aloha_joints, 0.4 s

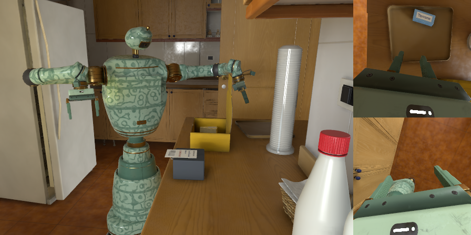R joints 110 86 -91 138 -128 101 -159, 383 -338 151, 34 1 -94, 1 -100 -1, 110. L joints 132 88 -115 108 108 -112 -71, 430 550 160, 22 32 -92, 81 -58 0, 44. Torso joints 321. Base. Camera 1652 -420 451, -89 38 -25, 40 92 0
[2.303, 1.537, -2.015, 1.878, 1.889, -1.948, -1.247, 0.40, 1.915, 1.502, -1.592, 2.416, -2.233, 1.765, -2.772, 1.00, 0.321, 0.000, 0.000, 0.000]

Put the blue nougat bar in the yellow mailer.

[2.138, 1.353, -2.071, 1.448, 1.747, -1.530, -1.621, 0.40, 1.906, 1.501, -1.599, 2.415, -2.238, 1.755, -2.767, 1.00, 0.324, 0.000, 0.000, 0.000]
